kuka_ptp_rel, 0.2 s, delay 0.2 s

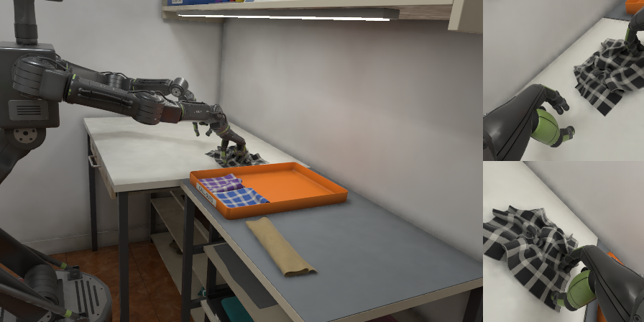R joints 75 9 -83 39 58 -47 29, 717 -100 822, 2 -1 -100, 99 14 2, 43, tips 15 18 125, 24 76 125, 6 76 125, -10 40 66, -21 40 60. L joints 70 21 -68 66 42 -67 44, 674 129 876, 2 1 -100, -100 1 -2, 30, tips 15 -24 125, 23 -69 126, 6 -70 126, -10 -40 66, -22 -39 60. Torso joints 386. Base. Camera 68 -1512 1318, 42 86 -30, 91 -42 7

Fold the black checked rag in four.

R: PTP_REL {A1 -0.02, A2 -0.10, A3 0.03, A4 -0.28, A5 0.10, A6 0.10, A7 -0.21}
R: GRIP(43.7)
L: GRIP(30.6)
